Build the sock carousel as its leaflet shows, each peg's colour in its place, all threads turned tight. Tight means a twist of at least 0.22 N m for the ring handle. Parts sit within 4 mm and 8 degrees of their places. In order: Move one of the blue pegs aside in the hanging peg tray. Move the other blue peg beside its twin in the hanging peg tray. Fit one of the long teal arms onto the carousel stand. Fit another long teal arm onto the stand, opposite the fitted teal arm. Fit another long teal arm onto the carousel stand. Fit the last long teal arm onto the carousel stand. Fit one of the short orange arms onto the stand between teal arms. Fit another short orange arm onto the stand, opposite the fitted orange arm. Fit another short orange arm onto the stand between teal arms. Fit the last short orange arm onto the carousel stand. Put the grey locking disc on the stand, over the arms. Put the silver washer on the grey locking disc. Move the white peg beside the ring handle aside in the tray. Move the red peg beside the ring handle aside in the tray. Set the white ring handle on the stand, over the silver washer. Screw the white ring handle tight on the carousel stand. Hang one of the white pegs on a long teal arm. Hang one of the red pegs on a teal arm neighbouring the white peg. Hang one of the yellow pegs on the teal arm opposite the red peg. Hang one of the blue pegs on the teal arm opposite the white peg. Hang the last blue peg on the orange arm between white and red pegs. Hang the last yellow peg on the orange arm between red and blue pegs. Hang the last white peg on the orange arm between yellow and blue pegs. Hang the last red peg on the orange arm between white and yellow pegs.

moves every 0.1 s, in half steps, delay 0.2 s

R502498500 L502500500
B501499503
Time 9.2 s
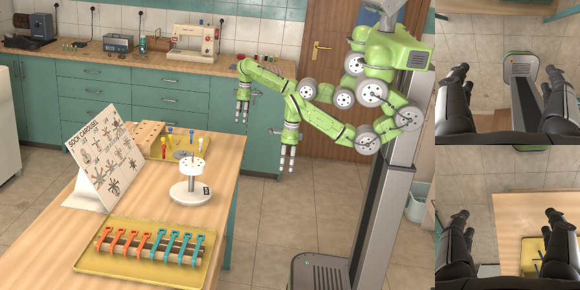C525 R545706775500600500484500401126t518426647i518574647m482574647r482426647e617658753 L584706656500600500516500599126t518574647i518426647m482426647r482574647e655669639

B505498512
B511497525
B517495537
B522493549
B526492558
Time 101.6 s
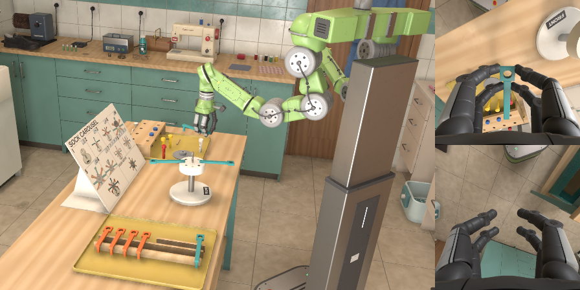C525 R633689781500600500407500464034t518475646i518525646m482525646r482476647e659647711 L501689671501600500451500413019t518517645i518482645m482488645r482512645e569651639

B482502523
hold
hold
hold
hold
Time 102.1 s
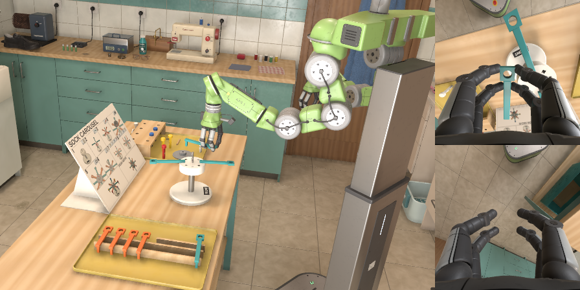C525 R627689770500600501411500455034t518475646i518525646m482525646r482476647e659647705 L506689647500600500460500408019t518517645i518482645m482488645r482512645e574651626

hold
hold
hold
hold
hold
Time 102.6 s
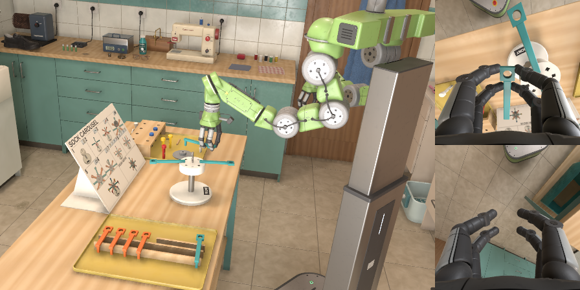C525 R626689771500600500411500455034t518475646i518525646m482525646r482476647e659647704 L505689648500600500460500408019t518517645i518482645m482488645r482512645e575651626

hold
L494490488500508500500
Re500502500 L488480468500520500500e492482494
L478468442500536500500
L470464420498550500500
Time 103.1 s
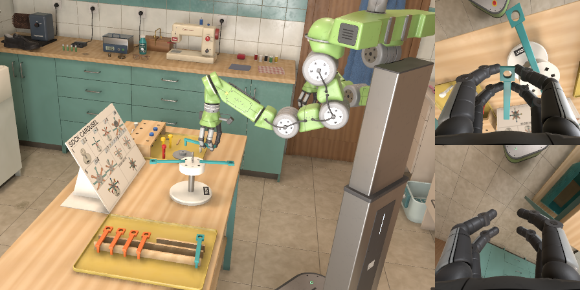C525 R626689772500600500411500455034t518475646i518525646m482525646r482476647e659647704 L504688647501600500456500410019t518517645i518482645m482488645r482512645e574649626

L466466402498562500500
L466472392498568500500
L470478386496570500500
L476484386496568502500t500467479i500544469r500470484
L484498392496562500500
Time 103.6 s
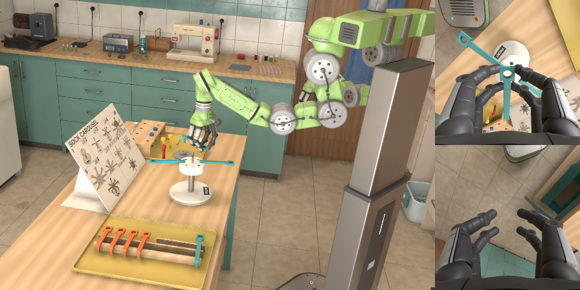C525 R626689771500600500411500455034t518475646i518525646m482525646r482476647e659647704 L495680624501600499417500444019t518517645i518482645m482488645r482512645e566645620

L492516404496556500500
L498538430498542500500
L500552456498524502500
L500546478498512502500
L502528492
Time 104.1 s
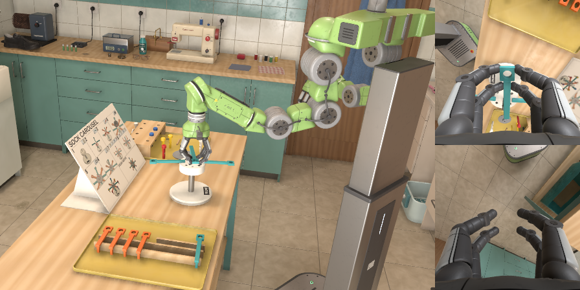C525 R626689771500600500411500455034t518475646i518525646m482525646r482476647e659647704 L492685600500600498401500489019t518517645i518482645m482488645r482511645e562652614

L504512500
hold
L504498500498500500500
hold
L502500500
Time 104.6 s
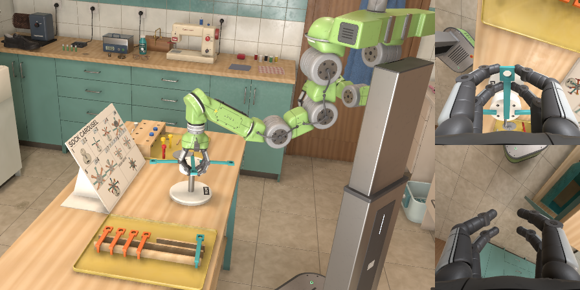C525 R626689771500600500411500455034t518475646i518525646m482525646r482476647e659647704 L492690598499600497400499492019t518517645i518482645m482488645r482511645e563655614

L504508500502500500500
L504516500502502500500
L504518500
L502516500e504506500
Le502502500
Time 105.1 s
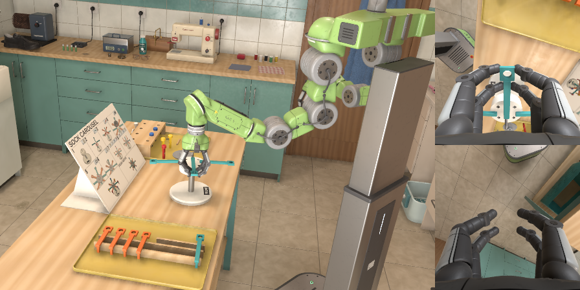C525 R626689771500600500411500455034t518475646i518525646m482525646r482476647e659647704 L492693598500600497400500493019t518517645i518482645m482488645r482511645e563657614

L504502498
hold
hold
hold
Lr500470482
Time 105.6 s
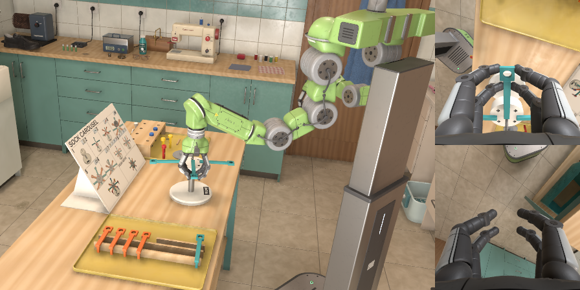C525 R626689771500600500411500455034t518475646i518525646m482525646r482476647e659647704 L492695598500600497400500493019t518516645i518482645m482488645r482511645e563658614

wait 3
L504508498
L504516498e502504500
L502520498e504504500
L502518498e504504500
L504512498e502504500
Le500502500
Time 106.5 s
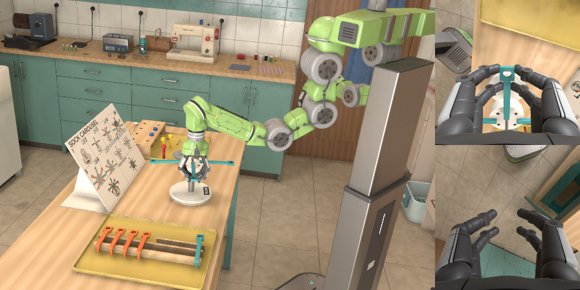C525 R626689771500600500411500455034t518475646i518525646m482525646r482476647e659647704 L492698598500600497400500493019t518516644i518482645m482488645r482511645e564659614

hold
hold
Lt500482492i500526488m500516494r500484493
Lt500501500i500501500m500501500r500499500
Li500499500m500499500r500501500
Lt500501500m500499500r500501500
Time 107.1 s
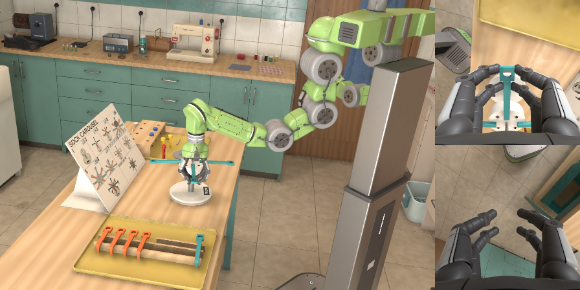C525 R626689771500600500411500455034t518475646i518525646m482525646r482476647e659647704 L492699598500600497400500493021t518517645i518481645m482487645r482512645e565659614

Lt500501500i500499500m500499500r500501500
Lt500502500i500499500m500498500r500502500
Lt500507500i500495500m500490500r500511500
Lt500507501i500494501m500489501r500512501
Lt500505501i500496501r500509501
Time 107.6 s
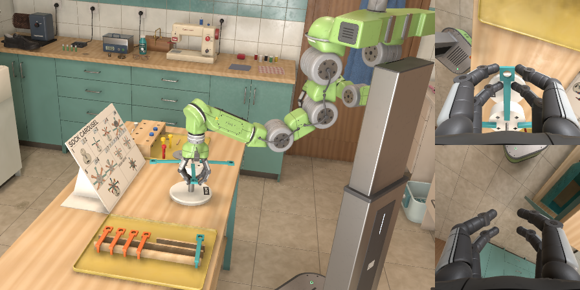C525 R626689771500600500411500455034t518475646i518525646m482525646r482476647e659647704 L492699598500600497400500493028t518522645i518478646m482483646r482516646e565659614

Lt500501501i500499501
L502484500
L502456500r500501500e498462500
L502450500e498454500
L504470500
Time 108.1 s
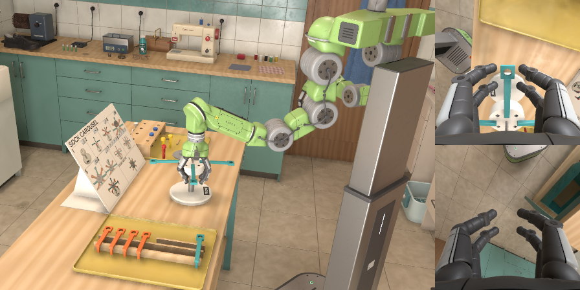C525 R626689771500600500411500455034t518475646i518525646m482525646r482476647e659647704 L492696598500600497400500493036t518526646i518474647m482474647r482525646e564656614

hold
hold
L500498498
L502498496502496500500t500496500i500505500m500505500r500495500
L504498490502486500500e502488498
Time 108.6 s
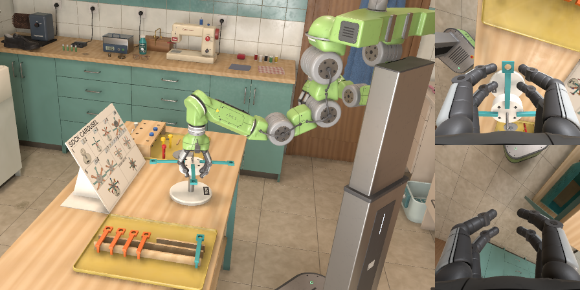C525 R626689771500600500411500455034t518475646i518525646m482525646r482476647e659646704 L492692598500600497400500493036t518526646i518474647m482474647r482526646e564653614

L508498482500470502500t500496500i500505500m500505500e506486496
L512496472500454502500i500505499m500504499r500496499
L512496464500440502500t500487496i500519493m500519493r500481493
L514498460500432502500t500499500i500504499m500503499r500497499
L514502458500430502500t500489497i500515495m500515495r500485495
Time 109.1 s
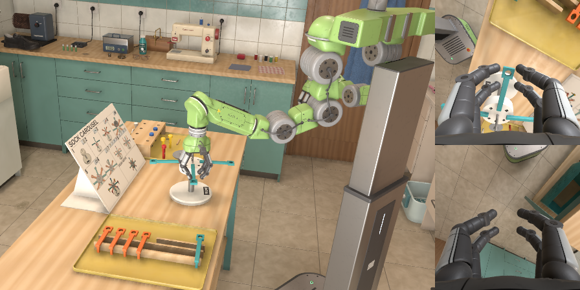C525 R626689771500600500411500455034t518475646i518525646m482525646r482476647e659646704 L494691592500600498408499461019t518519646i518484645m482483645r482517645e566650613

L514502456500428502500t500505503i500491504m500491504r500509504
L512504456502428502500t500504502i500491503m500492503
L512508454502428502500
L512514454500428502500i500495501
L510520456500430500500
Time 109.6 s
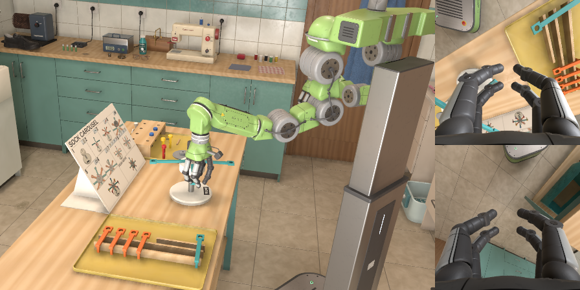C525 R626689771500600500411500455034t518475646i518525646m482525646r482476647e659646704 L496693581500600499451499413021t518519647i518482646m482482646r482518646e567647609

L510526454500430500500
L508530452500428502500
L508532450500428502500
L506532450500430502500
L506532448500430502500
